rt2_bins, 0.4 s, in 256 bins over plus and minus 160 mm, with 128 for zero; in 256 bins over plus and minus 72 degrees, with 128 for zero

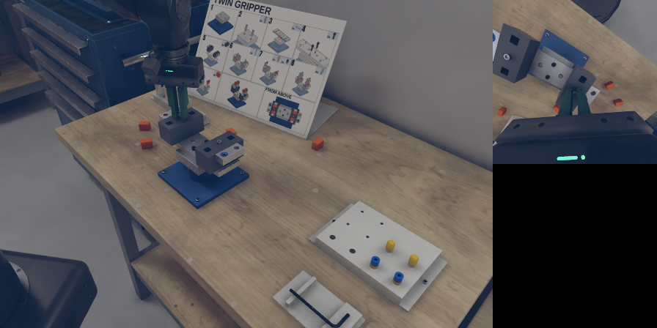R 529 -172 945, -1 0 -100, 3 100 0, 9. Base. Camera -166 -437 1386, 77 13 -63, 16 -99 -1

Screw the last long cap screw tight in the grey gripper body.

0 128 128 128 128 127 132 200 128 128 128
